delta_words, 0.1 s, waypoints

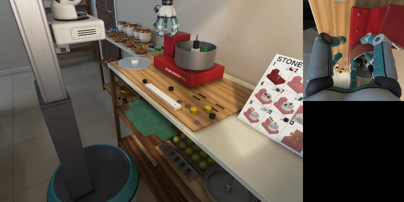R 86 251 1152, 1 100 -1, 96 -1 -29, 69, tips 0 -43 146, 41 -13 147, 25 35 147, -25 35 146, -41 -13 147. Base. Camera 1347, 0 53 85, 100 0 0

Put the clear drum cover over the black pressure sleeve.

R left 55 down 32 away 51 ccw 6 open 1t500500500i500499500m500500500r500500500l500500500 B500501500
